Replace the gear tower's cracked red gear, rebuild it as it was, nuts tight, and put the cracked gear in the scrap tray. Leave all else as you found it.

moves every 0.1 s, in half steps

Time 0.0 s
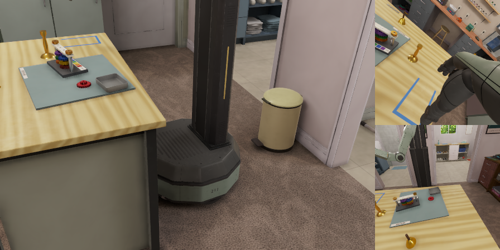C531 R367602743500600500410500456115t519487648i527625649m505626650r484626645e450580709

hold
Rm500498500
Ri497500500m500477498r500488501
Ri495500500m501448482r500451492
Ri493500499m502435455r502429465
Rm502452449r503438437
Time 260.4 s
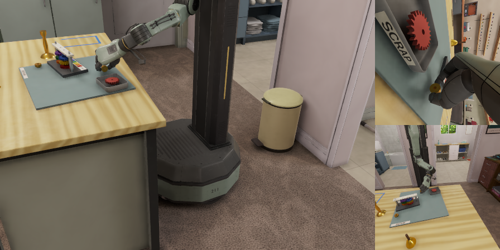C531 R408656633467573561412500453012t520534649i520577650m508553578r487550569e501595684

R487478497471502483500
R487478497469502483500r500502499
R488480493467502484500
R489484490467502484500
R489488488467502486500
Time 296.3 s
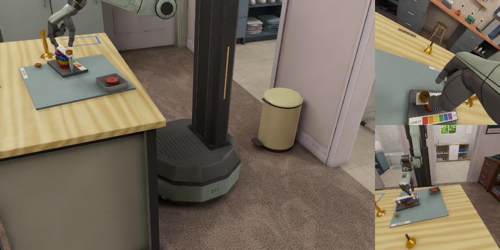C531 R366627630501600493401500488023t518527649i520584650m508554582r487549574e475595666

R434510531502534500500t502500500i500501500m500500504r500499506
R434516531500534500500m500500503r500500504
R435520529500536502500m499500503r500500503
R435522529500536502500r500500502
R435526529500534502500m500500502
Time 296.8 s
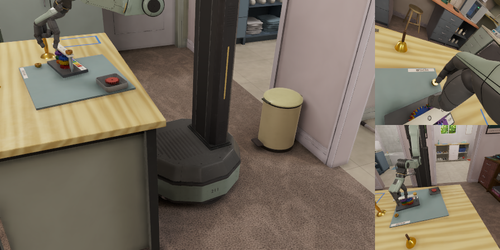C531 R347632638499600493402501521023t519527649i520585650m508554586r487548579e462591663

R437532528502534501500m500500502
R439538528502536501500
R444542524500536502500m500500502
R452548521500534502500m500499502
R461554518500532502500
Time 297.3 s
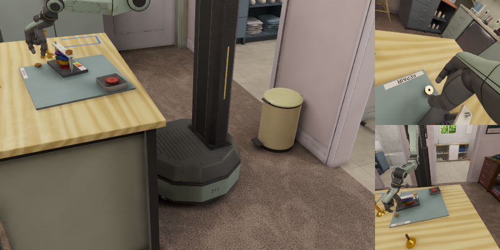C531 R332644645497600494414501552023t519527649i520585650m508553589r487548580e447585659

R474548513500526502500
R489536505502518500500
R498520500502510500500
hold
hold
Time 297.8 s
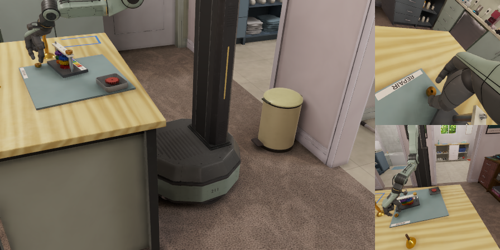C531 R330650646496600495421500561022t519527649i520585650m508552590r487548580e441581657

R500500500
hold
R498506500
R499512502
R499518504
R499526502
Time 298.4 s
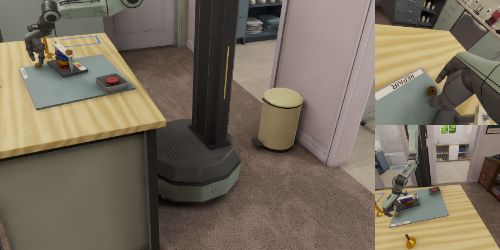C531 R329652647496600495421500561022t519527649i520585650m508552590r487548580e440581657

R500526500
R500520500
R500512500499500502500
hold
hold
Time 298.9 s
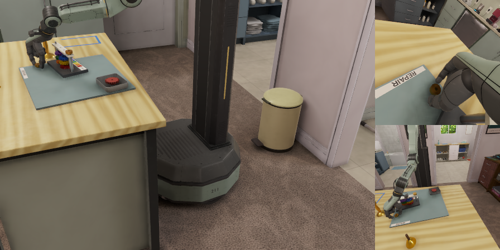C531 R329658647495600494421500561022t519527649i520585650m508552590r487548580e439580657

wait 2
Rt500504500i500498500
Rt500505500i500497500
Rt500505500i500497500
Rt500505500i500496500
Rt500505500i500496500
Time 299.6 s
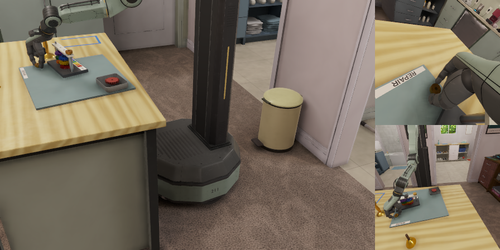C531 R329657647495600494421500561016t519532649i520582650m508552590r487548580e439581657

Rt500505500
Rt500499500i500496500
Rt500503499i500498500
Rt501507498i501494499m500500497r500500497
Rt501510497i501493498m500499496r500500496
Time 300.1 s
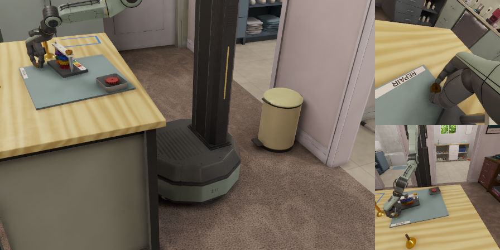C531 R329657647495600494421500561012t520535649i520580650m508552588r487548578e439581657

hold
Rt500509498i501491498m500500496r500500496
Rm500500496
Rm500500496r500500497
Rt501509498m500500496r500501497
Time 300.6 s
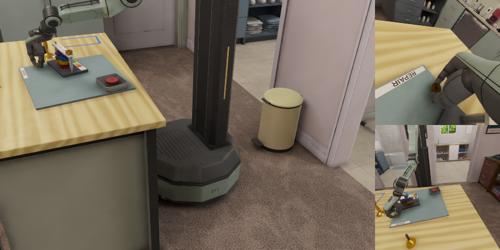C531 R329657647495600494421500561011t519535648i520579650m508552582r487548573e439581657

hold
R500496500m500500496r500501497
R500488500
R500480500500494500500m500501497r500501497
R502476500500482500500
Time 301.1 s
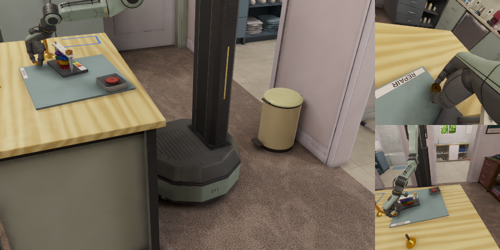C531 R329654647496600494419500558011t519535648i520579650m508553577r487550569e440581658

R502472501500472500500
R503468503500466500500m500501499r500502499
R503466503500464500500
R505464503500462500500
R507466504500462500500
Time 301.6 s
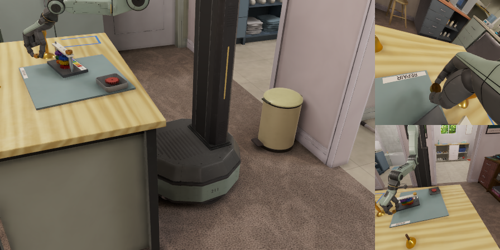C531 R330645648498600494404499528012t519535648i520579650m508554576r487552567e446585662

R508468506500462500500
R510468508500462498500
R510468508500464498500
R512470507500464500500
R517472510500462500500
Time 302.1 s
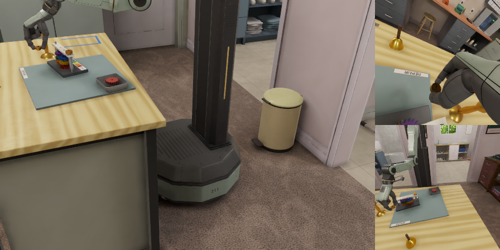C531 R333637649500600494400500492012t519536648i520579650m508554576r487552567e449587667

R519472512498462499500
R519472512498462499500
R519476512500462500500
R522478513500464500500
R524480514500464498500
